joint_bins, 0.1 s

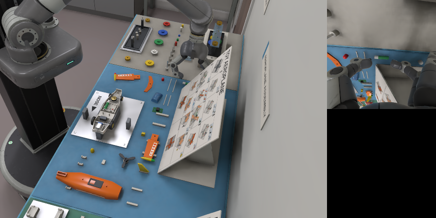R joints -72 51 -35 80 -6 71 -9, 508 434 28, 12 -23 -96, 87 49 0, 46, tips 0 -36 158, 30 123 158, 0 33 160, -30 125 157. Torso joints 654. Base. Camera 1006 -385 887, -40 53 -75, 75 66 7

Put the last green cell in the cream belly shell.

129 130 128 128 129 126 128 76 128 128 128 128 128 128 128 128 128 128 128 128 128 128 128 128
